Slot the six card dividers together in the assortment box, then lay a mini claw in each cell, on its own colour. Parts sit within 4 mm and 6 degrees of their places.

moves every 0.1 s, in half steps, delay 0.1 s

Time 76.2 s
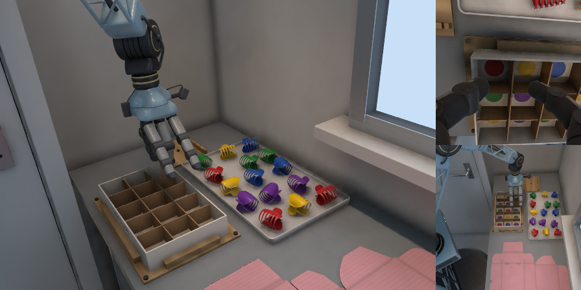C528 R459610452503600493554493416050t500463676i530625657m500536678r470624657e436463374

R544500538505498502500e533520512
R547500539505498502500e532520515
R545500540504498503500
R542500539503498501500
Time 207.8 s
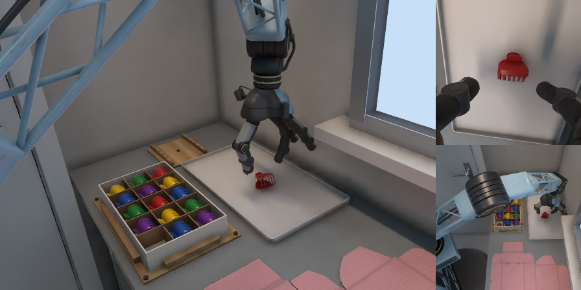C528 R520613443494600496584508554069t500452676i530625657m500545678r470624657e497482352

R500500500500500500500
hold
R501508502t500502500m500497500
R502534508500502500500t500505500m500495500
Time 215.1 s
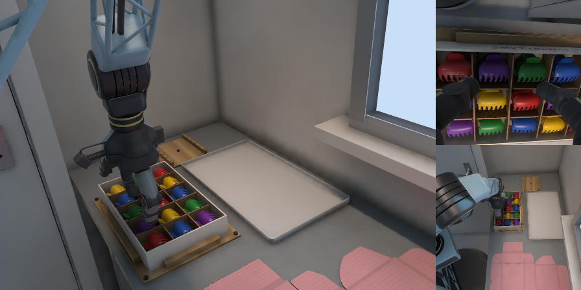C528 R453612407493599511447487584069t500453676i530623659m500545678r470624657e490463324

R500514496501500502500
R500508500
R502508499
R500508500
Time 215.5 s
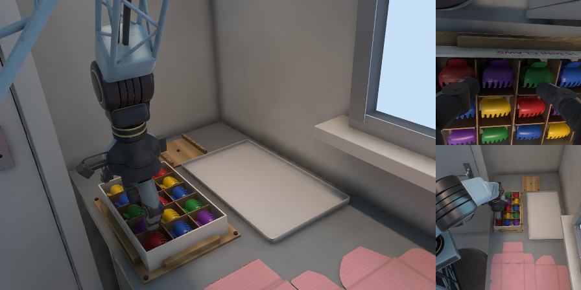C528 R454615406492599512447486584069t500453676i530622659m500545678r470624657e491464323

R501504497
R503502496
R503504496
R501500497t500499500
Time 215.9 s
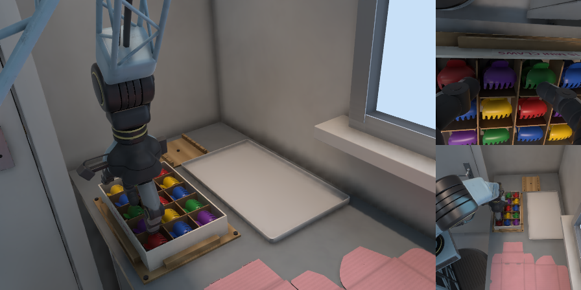C528 R454616405492599512447486584068t500453676i530622659m500545678r470624657e491464324

R501494497
R500490500t500498500
R499488503t500499500
R490490521
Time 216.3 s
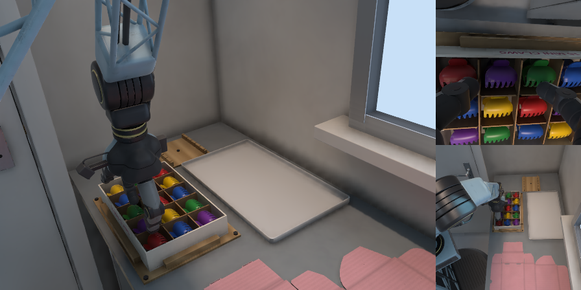C528 R454614405492599512447486584069t500452676i530622659m500545678r470624657e491464322

R478494540
R472498550e498512546
R474500547e499514543
R486502530e499510530
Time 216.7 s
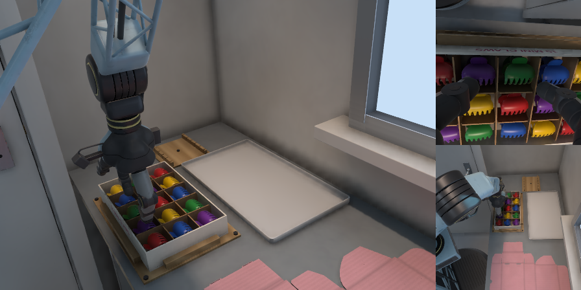C528 R449613413492599511447486584069t500452676i530622659m500545678r470624657e491465328

R493506513e499504516
R500506500e500502504
R503504496
R503504496
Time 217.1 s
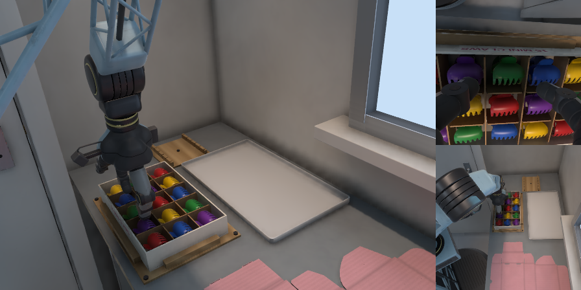C528 R448614415492599512447486584069t500452676i530622659m500545678r470624657e491466332

R501506497
R498506496
R499504494
R499504494
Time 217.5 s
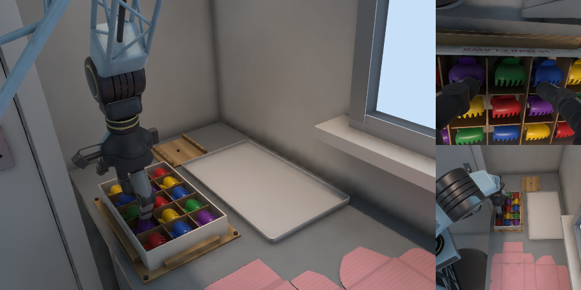C528 R448615415493599511447486584069t500453676i530622659m500545678r470624657e490466332

R500502496
R498502496
R496502497
R496500497
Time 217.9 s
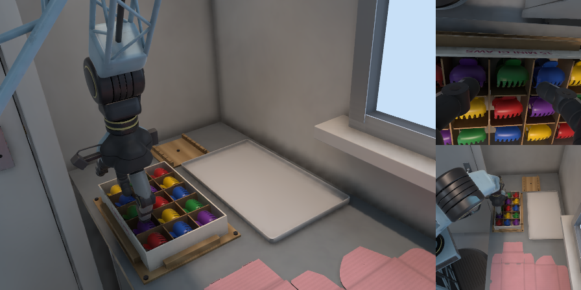C528 R448615414493599511447487584069t500453676i530622659m500545678r470624657e490466332

R496500497
R496498497
R496496497
hold
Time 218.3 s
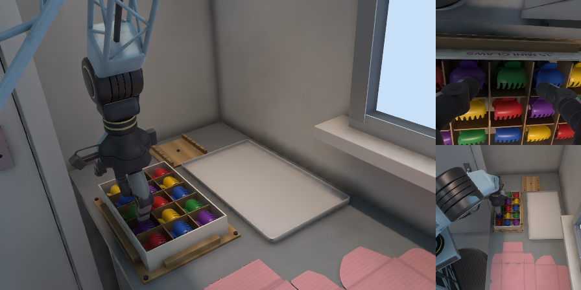C528 R448615413492599512447486584069t500452676i530622659m500545678r470624657e490465331

hold
hold
hold
R500496500
R496492506
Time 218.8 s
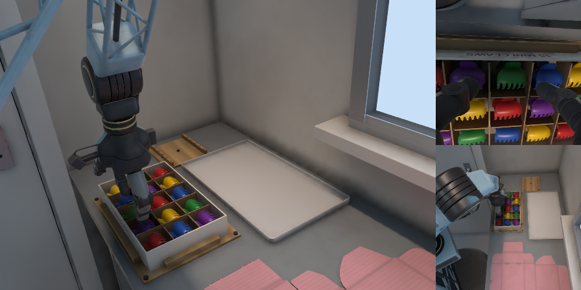C528 R448614413492599512447486584070t500452676i530622659m500545678r470624657e489465331

R485492532e499508525
R472496559e499518552
R463502577e496524567
R464504574e491526567
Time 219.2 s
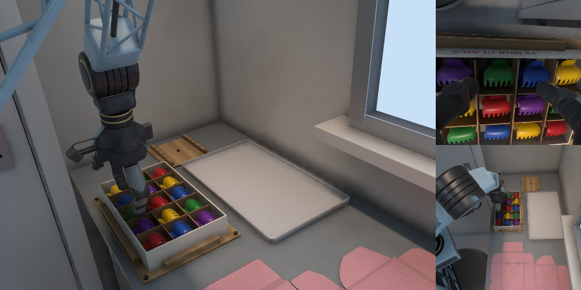C528 R445613419492599512447486584070t500452676i530622659m500545678r470624657e489466336

R475506548e494518546
R490508521e497508524
R499510503e500504509
R500510500e500504504
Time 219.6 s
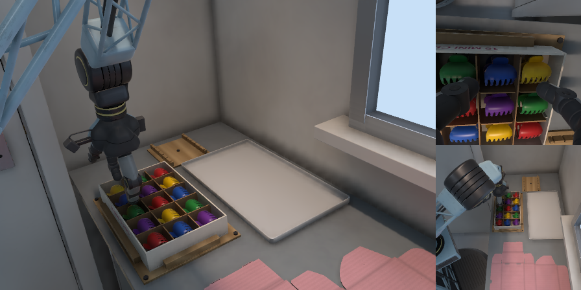C528 R439614430492599511447486584070t500452676i530622659m500545678r470624657e488471346

R501508497e501502502
R502504495
R502504495
R503504496
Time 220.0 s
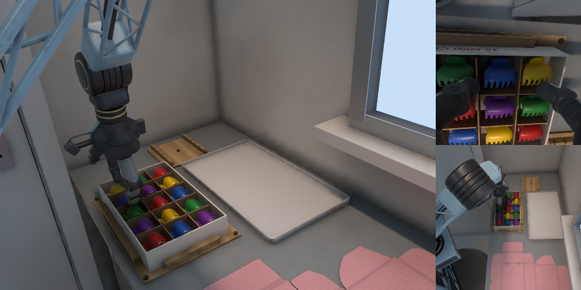C528 R439616430492599512447486584069t500453676i530622659m500545678r470624657e488471347

R503500496
R501494497
R500490500
R496488506
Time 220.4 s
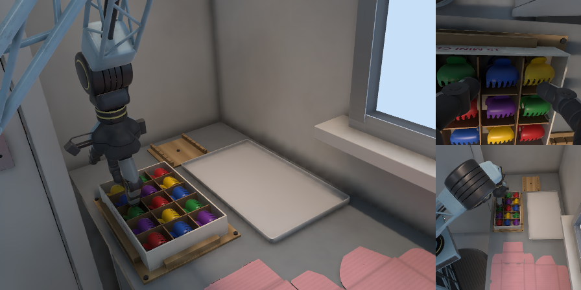C528 R440615429492599511447486584069t500453676i530622659m500545678r470624657e488471346

R484490526
R472492546e491514536
R468498552e490520543
R476502541e492518538
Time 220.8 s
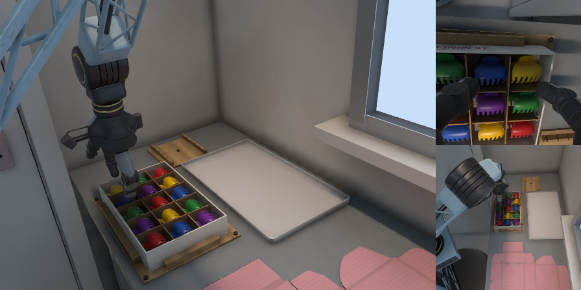C528 R437613434492599512447486584069t500452676i530622659m500545678r470624657e487471349

R488504524e494510523
R496504509e498504510
R502506499e499502503
R503504496
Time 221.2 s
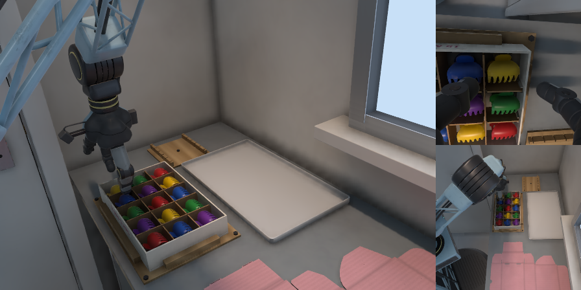C528 R433614440492599511447486584069t500452676i530622659m500545678r470624657e486474354

R501506497
R501506497
R500504496
R501504493
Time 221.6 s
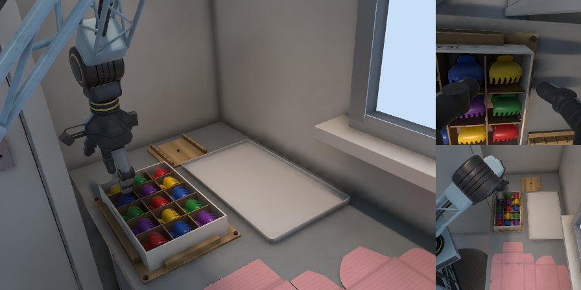C528 R434615440492599512447486584069t500453676i530622659m500545678r470624657e486474355

R499504494
hold
R496502497
hold
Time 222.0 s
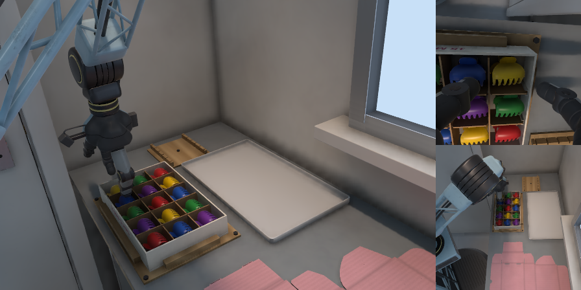C528 R434615439493599511447487584069t500453676i530622659m500545678r470624657e486474354

R496500497
Rt500498500
R496498497
hold
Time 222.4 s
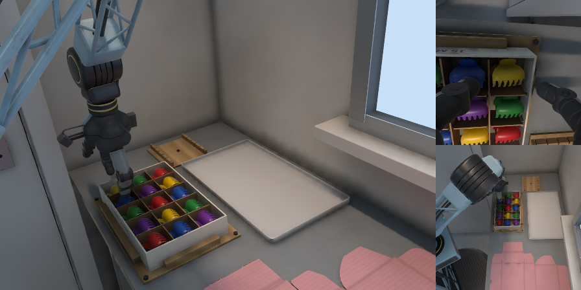C528 R433615438492599511447486584069t500453676i530622659m500545678r470624657e485473354

R499498498
Rt500501500
hold
hold
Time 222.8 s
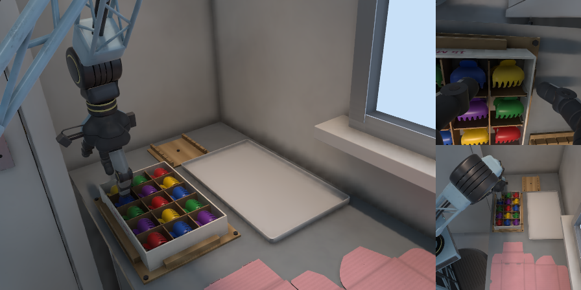C528 R433615438492599512447486584070t500452676i530622659m500545678r470624657e485473354

R498496501
R497494504
R488492520e498506514
R479494538e495514530
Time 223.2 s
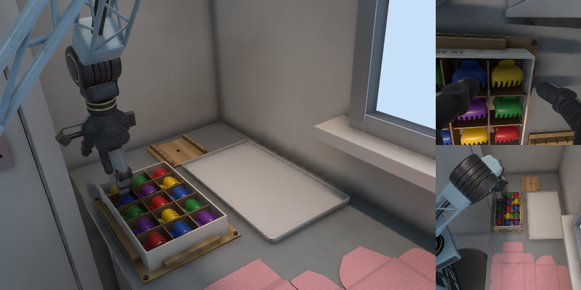C528 R432614438492599512447486584070t500452676i530622659m500545678r470624657e485473353

R474500547e490518538
R477504543e489520539
R485504528e493514526
R493506513e497506513
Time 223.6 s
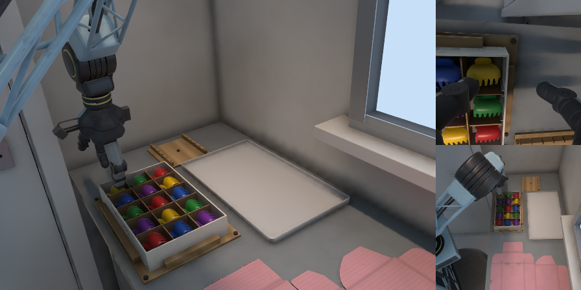C528 R428614446492599511447486584069t500452676i530622659m500545678r470624657e484476360

R500508500e498504505
R501508497e499502503
R499506498e499502503
R500504500e499502503
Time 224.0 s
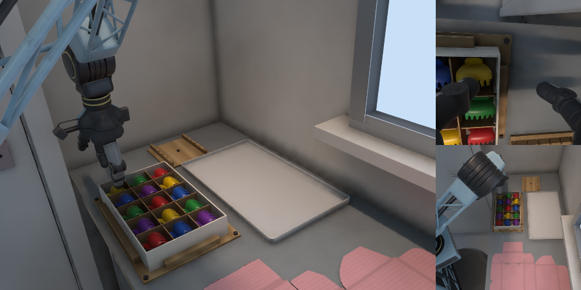C528 R427615448492599511447486584069t500452676i530622659m500545678r470624657e483477362

R500506500e501502502
Re501502502
R500504500
R498502501
